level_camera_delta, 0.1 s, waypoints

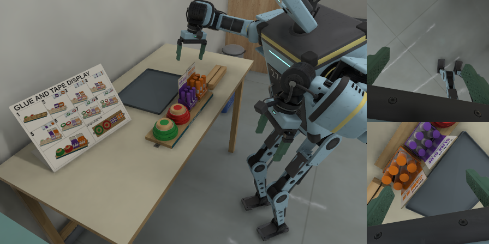R 15 573 1172, -18 98 -9, -88 -20 -42, 110. L 231 547 558, -19 98 -6, -18 3 98, 110. Base. Camera 833, -2 64 77, 100 3 0

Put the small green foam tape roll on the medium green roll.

R516481533505495502500 L499500500500501501500 B500501500
